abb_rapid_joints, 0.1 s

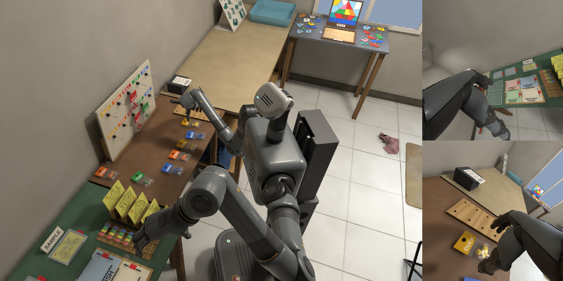R joints 3 12 55 115 149 104 -126, 302 -633 878, 3 -5 -100, -51 -86 3, 78, tips 17 -1 123, 28 94 125, 6 94 124, -17 95 121. L joints 57 97 -3 105 98 -103 31, 467 386 1355, 0 0 -100, -100 0 0, 96, tips 17 13 122, 29 -106 123, 6 -107 125, -18 -107 121. Torso joints 652. Base. Camera 414 778 2098, -11 -69 -71, -99 15 1
T_ROB_R: MoveAbsJ [3.3,12.1,55.1,114.7,149.3,104.4,-126.5], vmax, fine, tool0;
T_ROB_R: g_MoveTo 78.5;
T_ROB_R: Set_thumb [16.9,-0.9,123.2];
T_ROB_R: Set_index [27.9,93.9,124.5];
T_ROB_R: Set_middle [5.6,94.3,124.3];
T_ROB_R: Set_ring [-16.9,94.9,121.3];
T_ROB_L: MoveAbsJ [56.9,97.3,-3.4,105.3,98.2,-103.0,30.5], vmax, fine, tool0;
T_ROB_L: g_MoveTo 96.0;
T_ROB_L: Set_thumb [16.8,12.6,122.0];
T_ROB_L: Set_index [29.1,-106.0,123.5];
T_ROB_L: Set_middle [5.6,-106.9,124.6];
T_ROB_L: Set_ring [-18.0,-107.0,121.0];
Set_torso [652.0];
Set_base [0.0,0.0,0.0];

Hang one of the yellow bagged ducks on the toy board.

T_ROB_R: MoveAbsJ [4.4,10.6,57.4,111.3,149.2,101.6,-129.1], vmax, fine, tool0;
T_ROB_R: g_MoveTo 79.0;
T_ROB_R: Set_thumb [16.8,-1.1,123.2];
T_ROB_R: Set_index [27.8,94.1,124.5];
T_ROB_R: Set_middle [5.6,94.4,124.3];
T_ROB_R: Set_ring [-16.6,95.1,121.3];
T_ROB_L: MoveAbsJ [56.7,97.4,-3.2,105.3,98.2,-103.0,30.5], vmax, fine, tool0;
